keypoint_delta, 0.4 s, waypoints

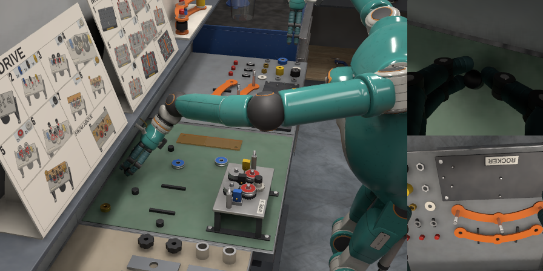R 313 666 1794, 0 100 0, -22 0 -98, 126, tips 0 -75 146, 12 74 147, -12 74 147. L -217 877 1285, -63 74 -21, -7 21 98, 10, tips 0 14 145, 12 -10 145, -12 -16 147. Base. Camera 919, 0 52 86, 100 0 0

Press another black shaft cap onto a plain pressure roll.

R500500500 L579468474508498468512502489t500494498i500500500m500508497 B500500500
